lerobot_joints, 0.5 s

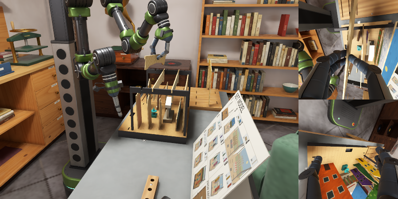R joints 47 -7 125 7 -106 -151, 315 -379 126, -1 56 -83, -35 77 53, 126, tips 0 -75 145, 12 74 146, -12 74 146. L joints -45 38 97 -10 -110 -148, 465 -182 305, -28 -8 -96, 95 -18 -26, 0, tips 0 7 144, 12 -7 146, -12 -7 146. Torso joints 658. Base. Camera 660 -1306 529, -19 91 -38, 98 21 0
{"right_j1.pos": 47.5, "right_j2.pos": -7.3, "right_j3.pos": 125.5, "right_j4.pos": 7.1, "right_j5.pos": -106.4, "right_j6.pos": -151.4, "right_grip.pos": 100, "right_thumb_x.pos": 0.0, "right_thumb_y.pos": -75.2, "right_thumb_z.pos": 145.2, "right_index_x.pos": 11.5, "right_index_y.pos": 73.9, "right_index_z.pos": 146.4, "right_middle_x.pos": -11.5, "right_middle_y.pos": 73.8, "right_middle_z.pos": 146.5, "left_j1.pos": -44.6, "left_j2.pos": 37.6, "left_j3.pos": 97.1, "left_j4.pos": -9.5, "left_j5.pos": -110.0, "left_j6.pos": -147.9, "left_grip.pos": 0, "left_thumb_x.pos": 0.0, "left_thumb_y.pos": 7.3, "left_thumb_z.pos": 144.2, "left_index_x.pos": 11.5, "left_index_y.pos": -7.3, "left_index_z.pos": 146.0, "left_middle_x.pos": -11.5, "left_middle_y.pos": -7.3, "left_middle_z.pos": 146.2, "t1.pos": 657.7, "forward.pos": 0.0, "left.pos": 0.0, "turn_left.pos": 0.0}

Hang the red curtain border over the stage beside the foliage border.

{"right_j1.pos": 47.3, "right_j2.pos": -7.4, "right_j3.pos": 125.6, "right_j4.pos": 7.1, "right_j5.pos": -106.5, "right_j6.pos": -151.2, "right_grip.pos": 100, "right_thumb_x.pos": 0.0, "right_thumb_y.pos": -75.2, "right_thumb_z.pos": 145.3, "right_index_x.pos": 11.5, "right_index_y.pos": 73.9, "right_index_z.pos": 146.5, "right_middle_x.pos": -11.5, "right_middle_y.pos": 73.6, "right_middle_z.pos": 146.5, "left_j1.pos": -56.4, "left_j2.pos": 43.6, "left_j3.pos": 77.0, "left_j4.pos": -25.9, "left_j5.pos": -101.2, "left_j6.pos": -133.5, "left_grip.pos": 0, "left_thumb_x.pos": 0.0, "left_thumb_y.pos": -18.1, "left_thumb_z.pos": 128.9, "left_index_x.pos": 11.5, "left_index_y.pos": 14.7, "left_index_z.pos": 134.0, "left_middle_x.pos": -11.5, "left_middle_y.pos": 14.6, "left_middle_z.pos": 134.4, "t1.pos": 657.6, "forward.pos": 0.0, "left.pos": -0.2, "turn_left.pos": 0.0}
